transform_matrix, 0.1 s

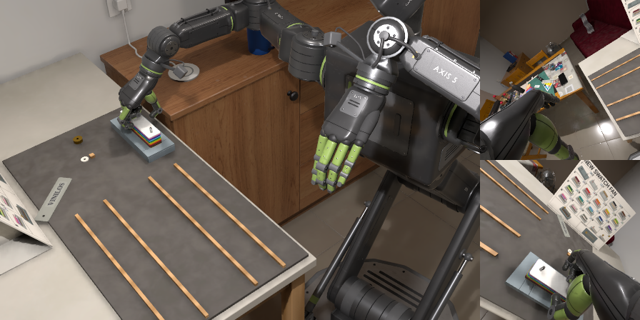R 289 -577 906, -1 -3 -100, 98 -18 -1, 30, tips 16 16 108, 16 78 108, 6 44 74, -10 40 66, -22 39 60. L 364 91 1190, 0 0 -100, -100 0 0, 96, tips 15 12 123, 21 -106 124, 4 -106 125, -13 -107 122, -28 -104 102. Base. Camera 1082 577 1945, -53 -54 -65, -67 74 -6
right matrix: 0.182 0.983 -0.014 0.289 0.983 -0.182 -0.026 -0.577 -0.028 -0.009 -1.000 0.906; gripper: 0.030; thumb: 0.016 0.016 0.108; index: 0.016 0.078 0.108; middle: 0.006 0.044 0.074; ring: -0.010 0.040 0.066; little: -0.022 0.039 0.060
left matrix: 0.001 -1.000 -0.001 0.364 -1.000 -0.001 0.001 0.091 -0.001 0.001 -1.000 1.190; gripper: 0.096; thumb: 0.015 0.012 0.123; index: 0.021 -0.106 0.124; middle: 0.004 -0.106 0.125; ring: -0.013 -0.107 0.122; little: -0.028 -0.104 0.102
base: 0.000 0.000 0.000

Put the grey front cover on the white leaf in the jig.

right matrix: 0.220 0.976 -0.012 0.303 0.975 -0.220 -0.014 -0.576 -0.017 -0.008 -1.000 0.913; gripper: 0.031; middle: 0.006 0.043 0.074; little: -0.021 0.039 0.060
left matrix: 0.001 -1.000 -0.001 0.364 -1.000 -0.001 0.002 0.091 -0.002 0.001 -1.000 1.191
